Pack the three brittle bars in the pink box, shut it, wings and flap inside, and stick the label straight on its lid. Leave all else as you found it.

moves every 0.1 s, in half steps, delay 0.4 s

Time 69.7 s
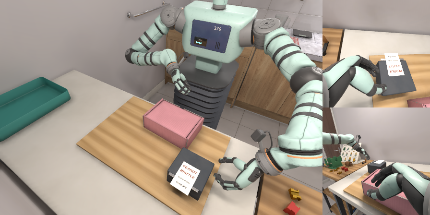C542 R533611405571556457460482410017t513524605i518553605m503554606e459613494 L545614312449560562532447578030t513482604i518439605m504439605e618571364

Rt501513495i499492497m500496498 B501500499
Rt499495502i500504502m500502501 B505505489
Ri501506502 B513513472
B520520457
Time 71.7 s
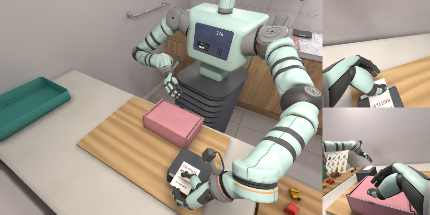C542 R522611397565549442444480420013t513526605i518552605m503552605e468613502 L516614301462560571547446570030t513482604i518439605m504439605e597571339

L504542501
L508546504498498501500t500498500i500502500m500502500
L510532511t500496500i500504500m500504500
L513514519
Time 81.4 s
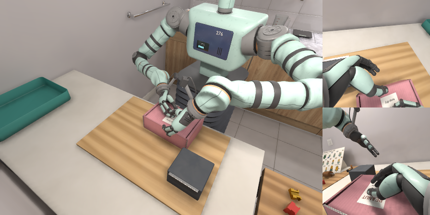C542 R517623379565549442444479420013t513526605i518552605m503553605e470616490 L510602348465563569542445572045t512489605i518432606m503431606e611558338

R500488500 Lt500502500
R492484490m499498500
R480488471m500499500
R477500468m501500500
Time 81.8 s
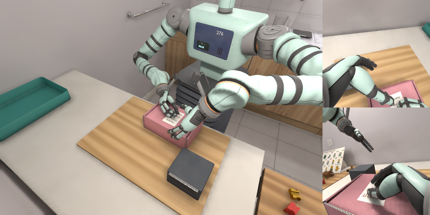C542 R518623379565548441444479420014t513526605i518552605m504554605e471616490 L515596343464563569542445572081t513509603i518414605m503412605e615556338

R486512483m500501500
R497514499m500501500
hold
hold
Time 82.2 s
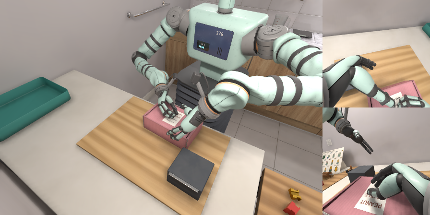C542 R515621376565549442444479420013t513526605i518552605m503551605e469614487 L514596343464563569542445572081t513511603i518410604m503410605e615556338

hold
R500496500
R500478500
R491456511t500494499i500506500m499505500
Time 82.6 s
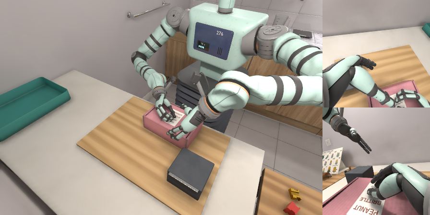C542 R514623374565548441444478420014t513526605i518552605m504553605e469614485 L515596343464563569542445572081t513511603i518410604m503410605e615556338

R475438527t500489500i500511500m500511500
R457436543t500484500i500516500m500516500e448440534
R441448559t500482500i500518500m500518500e445430558
R434458563t500481500i500519500m500518500e454428572
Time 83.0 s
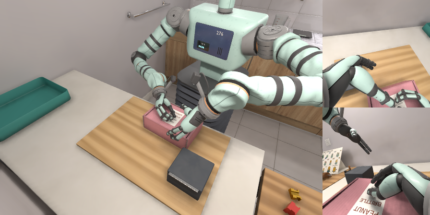C542 R513621373565549442444479420013t513526605i518552605m503552605e468613485 L514596343464563569542445572081t513511603i518410604m503410605e615556338

R434462563t500481500i500519500m500518500
R444468554t500483499m500517500
R461476540i500509498
R478486524
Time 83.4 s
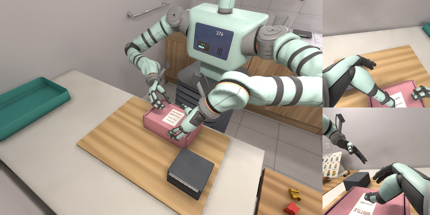C542 R504609382565549442444479420043t513512605i518567605m503568605e458601493 L515596343464563569542445572081t513511603i518410604m503410605e615556338

R492494509
hold
hold
hold
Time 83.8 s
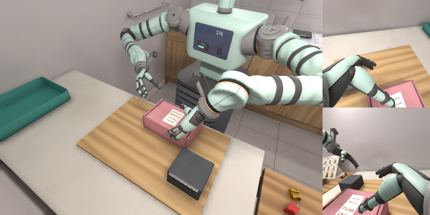C542 R492603393565549442444479420081t512492604i518587605m503588606e452587507 L514596343464563569542445572081t513511603i518410604m503410605e615556338

hold
L503496503
hold
hold
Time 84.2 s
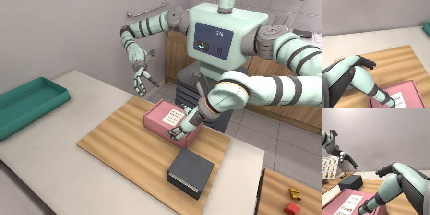C542 R491602394565549442444479420081t512490603i518585605m503590605e452586508 L514596343464563569542445572081t513511603i518410604m503410605e615556338

hold
hold
hold
hold
hold
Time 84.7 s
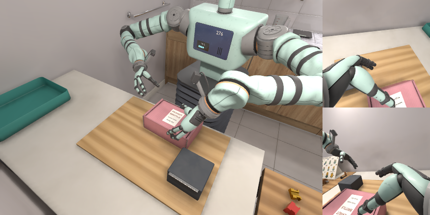C542 R491602394565549442444479420081t512490603i518585605m503590605e452586508 L515596343464563569542445572081t513511603i518410604m503410605e615555338

hold
hold
hold
hold
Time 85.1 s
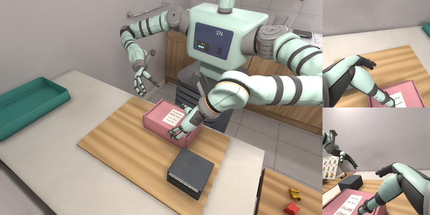C542 R491602394565549442444479420081t512490603i518585605m503590605e452586508 L514596343464563569542445572081t513511603i518410604m503410605e615555338

hold
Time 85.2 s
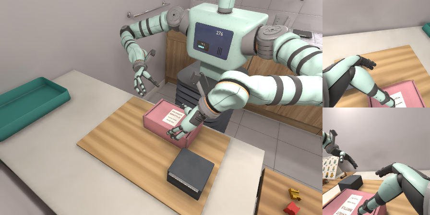C542 R491602394565549442444479420081t512490603i518585605m503590605e452586508 L515596343464563569542445572081t513511603i518410604m503410605e615555338

hold
hold
hold
hold
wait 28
done
